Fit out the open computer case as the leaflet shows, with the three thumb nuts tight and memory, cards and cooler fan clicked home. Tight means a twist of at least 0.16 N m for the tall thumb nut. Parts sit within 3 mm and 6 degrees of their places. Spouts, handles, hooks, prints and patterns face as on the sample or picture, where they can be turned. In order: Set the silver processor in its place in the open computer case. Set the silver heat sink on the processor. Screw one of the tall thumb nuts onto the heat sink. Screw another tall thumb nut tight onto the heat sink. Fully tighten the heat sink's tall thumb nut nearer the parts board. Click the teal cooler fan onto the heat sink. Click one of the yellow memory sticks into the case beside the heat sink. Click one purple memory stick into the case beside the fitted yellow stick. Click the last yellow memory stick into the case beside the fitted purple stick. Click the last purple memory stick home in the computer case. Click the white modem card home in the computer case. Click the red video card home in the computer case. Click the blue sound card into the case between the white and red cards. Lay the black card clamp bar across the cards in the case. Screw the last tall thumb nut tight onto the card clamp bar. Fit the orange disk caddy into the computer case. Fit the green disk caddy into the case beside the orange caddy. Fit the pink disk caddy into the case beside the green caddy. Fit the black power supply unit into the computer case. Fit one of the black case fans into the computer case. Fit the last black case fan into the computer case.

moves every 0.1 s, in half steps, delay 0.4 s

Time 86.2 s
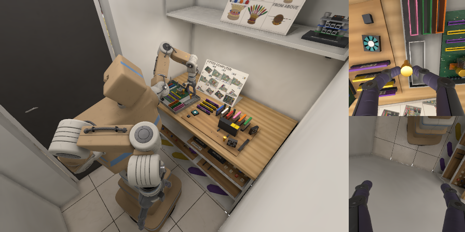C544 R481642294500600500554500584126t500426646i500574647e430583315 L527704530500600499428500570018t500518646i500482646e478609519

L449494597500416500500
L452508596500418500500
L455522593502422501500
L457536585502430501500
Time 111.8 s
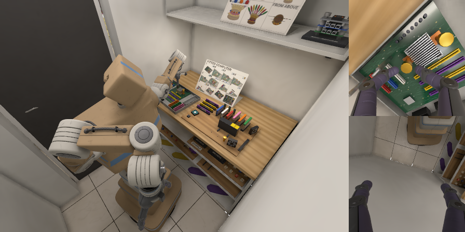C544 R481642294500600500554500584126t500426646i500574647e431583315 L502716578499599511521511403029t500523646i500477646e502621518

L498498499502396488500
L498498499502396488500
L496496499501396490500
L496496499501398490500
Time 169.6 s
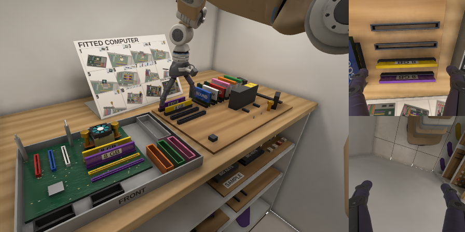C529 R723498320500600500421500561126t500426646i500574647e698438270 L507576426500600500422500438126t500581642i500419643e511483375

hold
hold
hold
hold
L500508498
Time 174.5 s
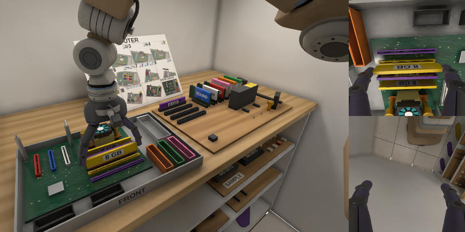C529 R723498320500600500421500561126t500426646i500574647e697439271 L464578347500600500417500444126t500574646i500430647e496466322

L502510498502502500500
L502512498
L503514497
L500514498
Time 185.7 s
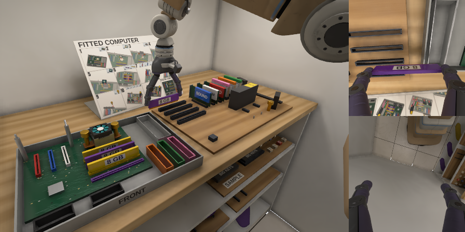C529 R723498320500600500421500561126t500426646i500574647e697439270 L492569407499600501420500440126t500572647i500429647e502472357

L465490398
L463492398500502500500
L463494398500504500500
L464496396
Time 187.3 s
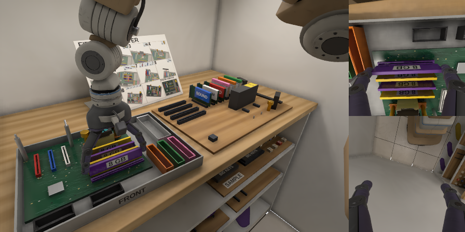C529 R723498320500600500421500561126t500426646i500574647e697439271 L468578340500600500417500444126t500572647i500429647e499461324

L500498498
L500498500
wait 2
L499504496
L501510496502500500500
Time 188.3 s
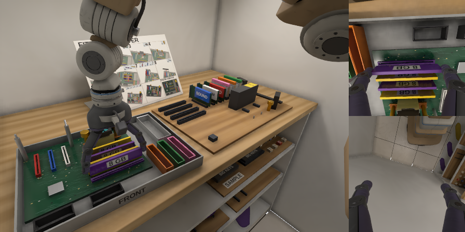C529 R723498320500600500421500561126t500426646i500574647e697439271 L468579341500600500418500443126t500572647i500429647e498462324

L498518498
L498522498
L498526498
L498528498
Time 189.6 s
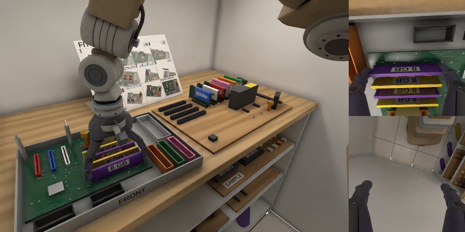C529 R723498319500600500421500561126t500426646i500574647e697439271 L468583341499600501418500443126t500570647i500426645e496466324

hold
hold
L500494498t500466504i500555503
Lt500489503i500519505
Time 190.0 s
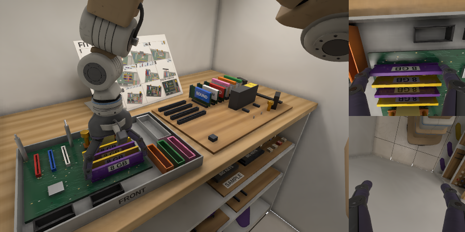C529 R722498320500600500421500561126t500426646i500574647e697439271 L468583341500600501418500443126t500570647i500427646e497465324

Lt500501500i500499500
Lt500503500i500497500
Lt500504499i500496499
Lt500506497i500496498
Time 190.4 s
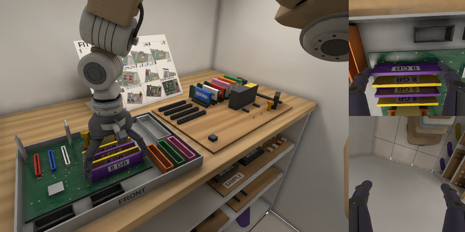C529 R723498320500600500421500561126t500426646i500574647e697439271 L468582341500600501418500443126t500572646i500425645e497465324

Lt500506497
Lt500503498i500499499
hold
hold
L500496498
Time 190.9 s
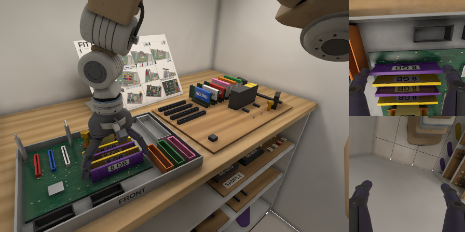C529 R723498320500600500421500561126t500426646i500574647e697439271 L468582341500600501418500443126t500579644i500421644e497464324

L500484498
L500472498
L501466496
L501468496498500500500
L500480498
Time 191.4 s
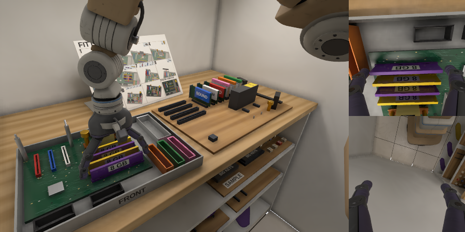C529 R723498320500600500421500561126t500426646i500574647e697439271 L468581341500600501418500443126t500579643i500421643e498463324

hold
hold
hold
Lt500497502i500503502
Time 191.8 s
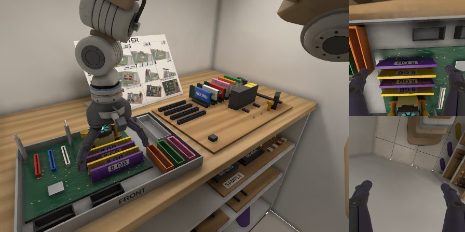C529 R723498320500600500421500561126t500426646i500574647e697439271 L468575341500600500417499444126t500579643i500421643e500459324

Lt500491504i500510504
Lt500498501i500503502
Lt500491503i500513504
Lt500503499i500497499
Li500497499
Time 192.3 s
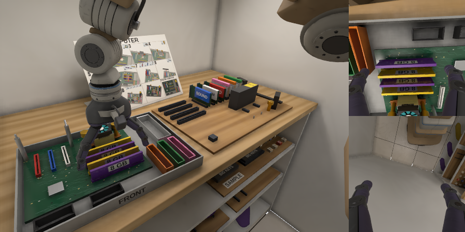C529 R723498320500600500421500561126t500426646i500574647e697439271 L468575341500600500417500444126t500576645i500424645e500459324

hold
hold
hold
B500501500
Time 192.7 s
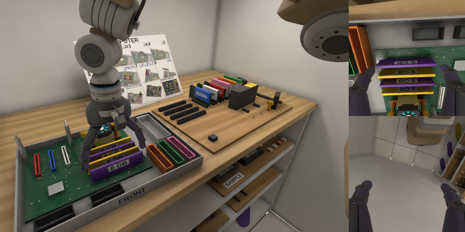C529 R723498320500600500421500561126t500426646i500574647e697439271 L468575341500600500417500444126t500574646i500427646e500459324

B501509500
B503523502
B504536504
B505543505
B505545505
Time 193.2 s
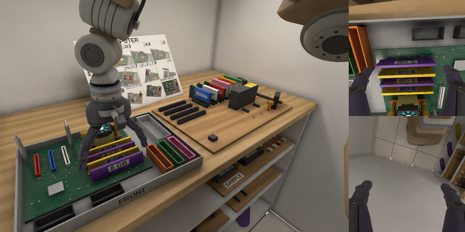C529 R722498320500600500421500561126t500426646i500574647e696439272 L467575341499600500418499443126t500577645i500425646e499459325

B504538504
B503524502
hold
hold
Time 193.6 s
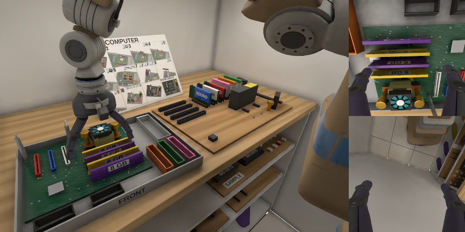C529 R708498335500600500420500560126t500426646i500574647e684439285 L453576352500600499418500442126t500577645i500425646e486460336

hold
hold
hold
hold
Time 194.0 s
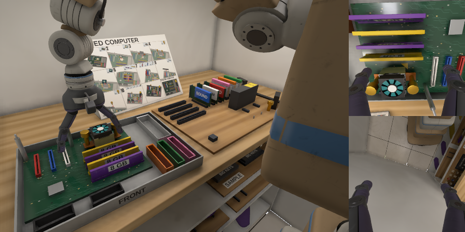C529 R705498338500600500420500560126t500426646i500574647e680439289 L449575355499600500418499442126t500577645i500425646e482459339

hold
hold
hold
hold
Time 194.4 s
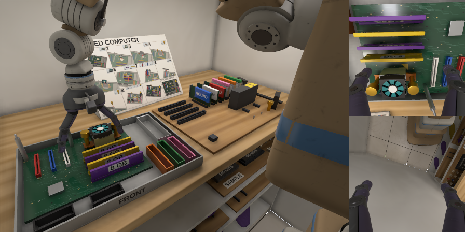C529 R704498339500600500420500560126t500426646i500574647e679439290 L449576356500600499418500442126t500577645i500425646e481460340

L518486519500510500500e512482526
L540470540500520500500e528462554
L561462556500526500500e541454561
L571462566500530498500e542460549
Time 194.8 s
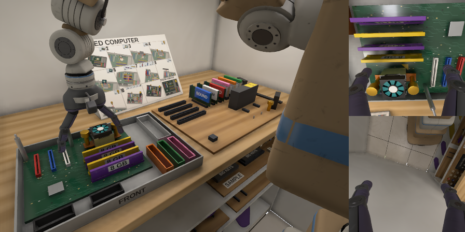C529 R704498339500600500420500560126t500426646i500574647e679439290 L449575356500600500418500442126t500577645i500425646e482459340

L575470573500536498500
L575478575502536499500
L576486578502536499500
L574490577500536498500
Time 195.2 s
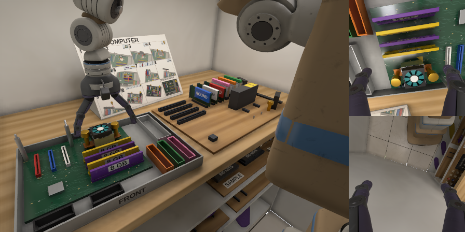C529 R704498339500600500420500560126t500426646i500574647e680439290 L461568368499600499409499458126t500577645i500425646e490450351

L578490578500538498500e519498540
L578492576500538498500
L578492578502536500500
L578494578502536499500e514512546
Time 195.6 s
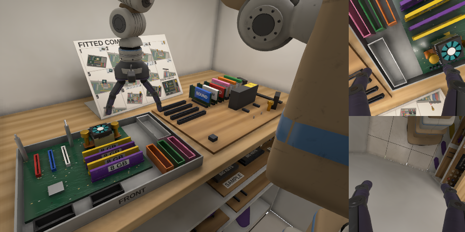C529 R704498339500600500420500560126t500426646i500574647e679439289 L477565385500600499401499485126t500577645i500425646e496447360

L580494579500538498500e498522541
L576492578500536498500e506524545
L576492578502536499500
L578494578502536499500
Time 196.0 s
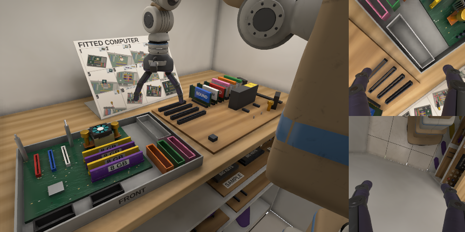C529 R704498339500600500420500560126t500426646i500574647e680439289 L494564403499600499401500513126t500577645i500425646e501447370

L578494578502538499500e531526561
L576492578502536500500e537526558
L576492578502536499500e556520559
L578494576502538499500e560524558
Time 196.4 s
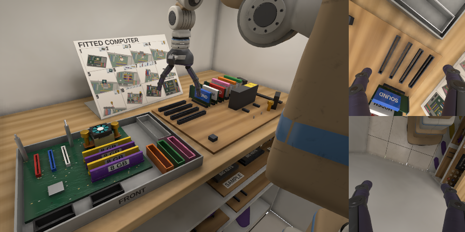C529 R704498339500600500420500560126t500426646i500574647e679439289 L511564420500600499408500540126t500577645i500425646e505452381

L577498574502536499500e561532556
L570504568500532498500e560538551
L553514552500526498500e546538542
L532518530502516499500e526530527
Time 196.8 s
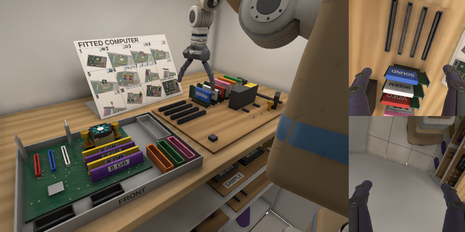C529 R704498339500600500420500560126t500426646i500574647e680438289 L528563438499600499423500564126t500577645i500425646e516457394

L514510512
hold
L501496496
hold
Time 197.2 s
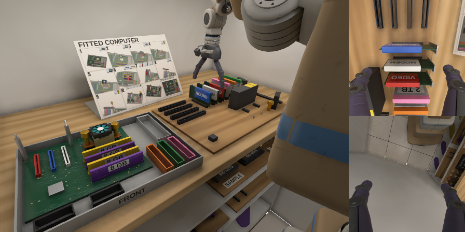C529 R704498339500600500420500560126t500426646i500574647e680438289 L539566450500600499437501577126t500577645i500425646e526464402

L500498498
L498506500
L496514499502502500500
L497518497
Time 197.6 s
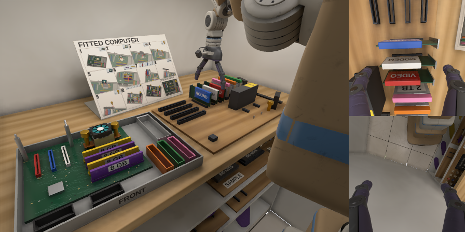C529 R704498339500600500420500560126t500426646i500574647e680438289 L540567450500600500437500578126t500577645i500425646e526464403

L499518496
L499518496
L500516498
L500510498
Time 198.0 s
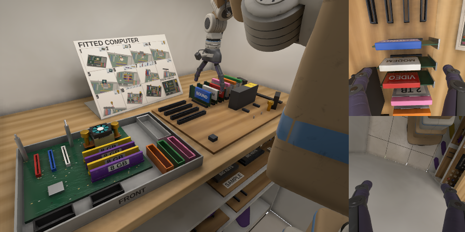C529 R704498339500600500420500560126t500426646i500574647e680438289 L539570451500600500438500578126t500577645i500425646e526466404

hold
L499496496
hold
hold
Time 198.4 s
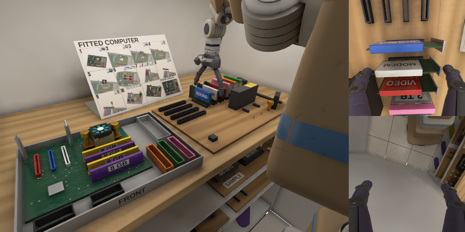C529 R704498339500600500420500560126t500426646i500574647e680438289 L539574451500600500438500578126t500577645i500425646e526469405

hold
hold
L501494496
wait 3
Lt500492501i500504501
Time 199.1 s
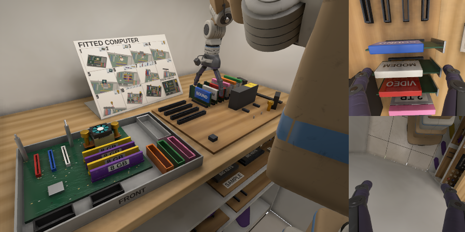C529 R704498339500600500420500560126t500426646i500574647e680438289 L539574451500600500438500578126t500577645i500425646e526469405

hold
Li500506501
Lt500496500i500506500
Lt500497500i500505500
Lt500499501i500504501
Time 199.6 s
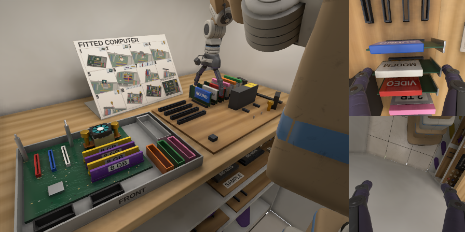C529 R704498339500600500420500560126t500426646i500574647e680438289 L539574451500600500438500578126t500570646i500427646e526468405

Lt500491503i500515504
Lt500483504i500527505
L499490496t500480504i500530505
L499476498t500480503i500531503
L497454495
L490430489t500480502
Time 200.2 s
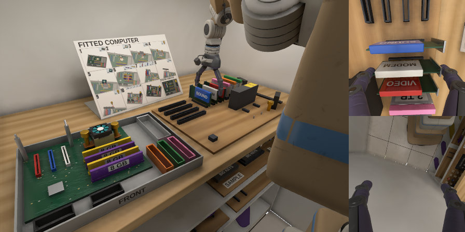C529 R704498339500600500420500560126t500426646i500574647e680438289 L539574451500600500438500578119t500568647i500432647e526468405

L481410485
L474402481e480458464
L457422471
L432454457
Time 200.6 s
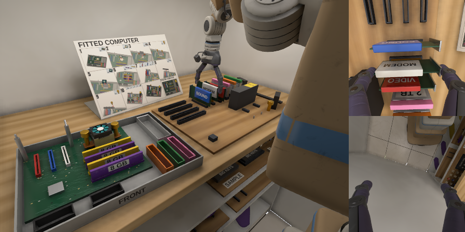C529 R704498339500600500420500560126t500426646i500574647e680438289 L538568450500600500438500578117t500567647i500433647e524463401

L417488449500502502500
L412508446
L415518445498502501500
L415520445
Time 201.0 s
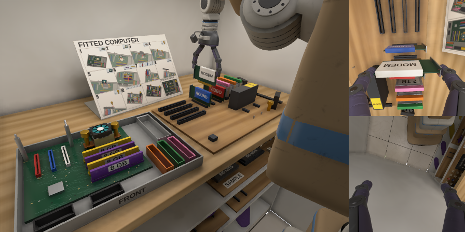C529 R704498339500600500420500560126t500426646i500574647e679438289 L531550446501600501438500578117t500567646i500433647e515455392

L416520445500502502500
L416522445
L418528448
L419534450
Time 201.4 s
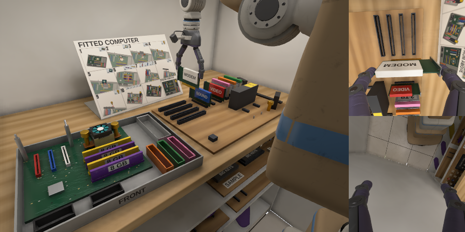C529 R704498339500600500420500560126t500426646i500574647e680438289 L512553434500600500439500579117t500567646i500433647e502455382

L432534457500502500500
L449528465
L468516478
L486504489
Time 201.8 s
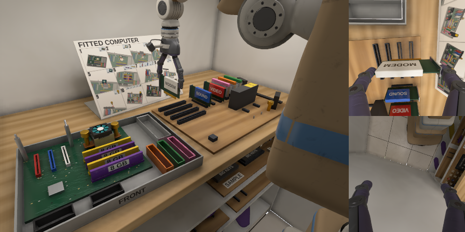C529 R704498339500600500420500560126t500426646i500574647e680439289 L493559423500600500440500580117t500567646i500433647e493458374

L499496496500500502500
hold
hold
B496501500
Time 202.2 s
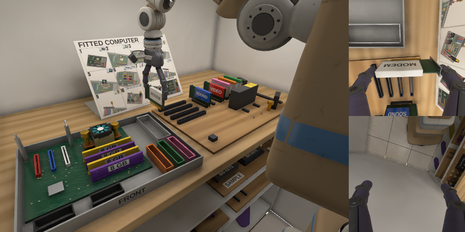C529 R704498339500600500420500560126t500426646i500574647e680439289 L483565417501600500440500580117t500567646i500433647e490460372

B484504500
B469508500
B460511500
L494496492 B461510499
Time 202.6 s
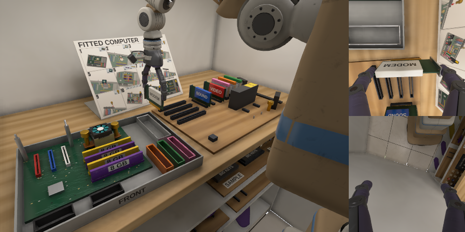C529 R704498339500600500420500560126t500426646i500574647e679439289 L484565417500600500440500580117t500567646i500433647e489460371

B470508499
L511496505 B484504500
hold
hold
